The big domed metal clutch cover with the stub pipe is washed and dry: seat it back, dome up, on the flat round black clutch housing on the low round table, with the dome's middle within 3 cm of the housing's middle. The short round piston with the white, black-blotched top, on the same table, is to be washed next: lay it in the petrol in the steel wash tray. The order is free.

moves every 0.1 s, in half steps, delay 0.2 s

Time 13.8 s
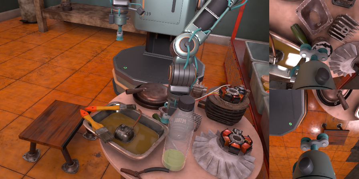C532 R488579480500600500502500400040e439478509 L538622392500600500595500467040e577517433

L500504500500500500460
hold
hold
hold
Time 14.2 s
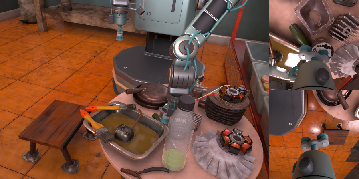C532 R488579480500600500502500400040e439478509 L538623392500600500595500467040e577518433

hold
hold
hold
hold
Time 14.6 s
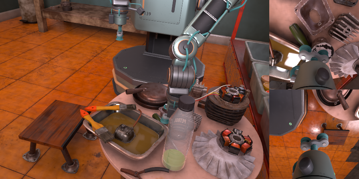C532 R488579480500600500502500400040e439478509 L538623392501600499595499467000e577518433

L502482500e519492498
L502460500e522476501
L498434500
L490420498
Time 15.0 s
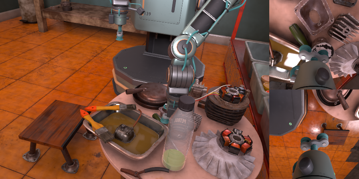C532 R488579480500600500502500400040e439478509 L538622392502600499595498468000e577517433

L465432492
L436452484
L418474480
L415492479
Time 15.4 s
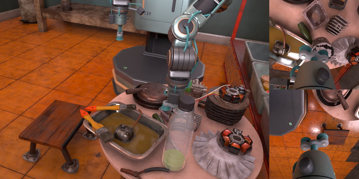C532 R488579480500600500502500400040e439477509 L535608392502600499595498468000e576509436

L420506480
L432512483
L453518489
R500500500 L475522492
